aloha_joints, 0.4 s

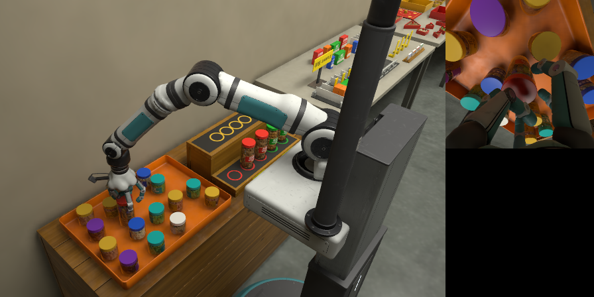R joints -27 66 72 0 42 119, 631 292 126, 0 0 -100, -4 -100 0, 63, tips 0 28 100, 43 -14 146, 27 37 146, -27 36 147, -43 -14 147. Torso joints 781. Base. Camera -261 839 1141, 50 -62 -61, -76 -65 4
[-0.470, 1.160, 1.250, 0.006, 0.730, 2.077, 0.40, 0.000, 0.028, 0.100, 0.043, -0.014, 0.146, 0.027, 0.037, 0.146, -0.027, 0.036, 0.147, -0.043, -0.014, 0.147, 0.781, 0.000, 0.000, 0.000]

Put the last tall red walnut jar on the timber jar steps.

[-0.470, 1.159, 1.251, 0.006, 0.729, 2.077, 0.31, 0.000, 0.028, 0.100, 0.032, -0.011, 0.146, 0.021, 0.028, 0.146, -0.021, 0.028, 0.147, -0.032, -0.010, 0.147, 0.781, 0.000, 0.000, 0.000]
